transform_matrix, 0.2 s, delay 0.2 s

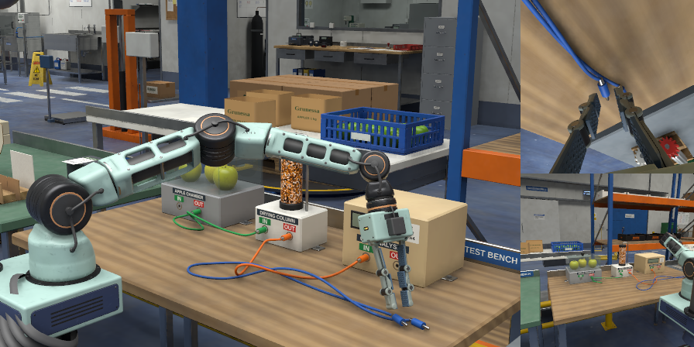R 508 -501 56, -16 -36 -92, 92 -40 0, 27. Base. Camera -743 -1244 651, 72 65 -22, 67 -74 0
matrix: 0.366 0.917 -0.158 0.508 0.845 -0.398 -0.356 -0.501 -0.390 -0.003 -0.921 0.056; gripper: 0.027
base: 0.000 0.000 0.000

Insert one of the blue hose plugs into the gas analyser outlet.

matrix: 0.365 0.917 -0.161 0.508 0.839 -0.398 -0.370 -0.501 -0.404 0.000 -0.915 0.046
